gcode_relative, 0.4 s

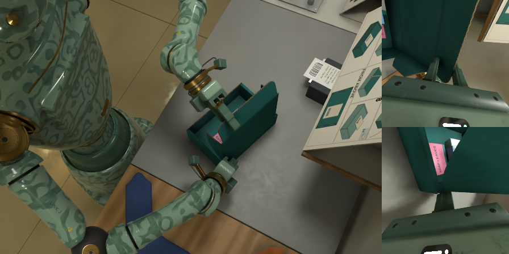R 573 -84 55, 24 71 -66, 39 56 74, 0. L 562 -46 260, 71 -48 -52, 42 -30 86, 31. Base. Camera 636 -414 1161, -18 35 -92, 97 23 -10

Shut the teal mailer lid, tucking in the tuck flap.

T2 G91 G1 X-15.8 Y10.0 Z-17.8 A-9.6 B-13.6 C1.2 S13.0
